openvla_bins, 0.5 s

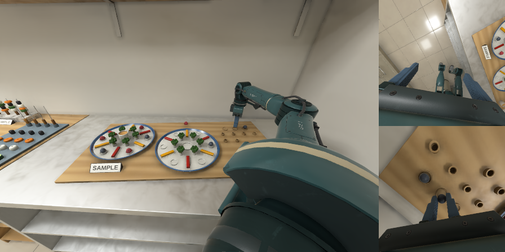R 274 -12 744, 1 86 52, -44 47 -77, 21. L -507 20 76, 0 85 52, 66 -39 64, 110. Base. Head -49 32. Camera 425, 0 -85 -52

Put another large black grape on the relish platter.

68 101 98 129 141 137 45 128 128 128 128 128 128 255 128 128 128 128 128
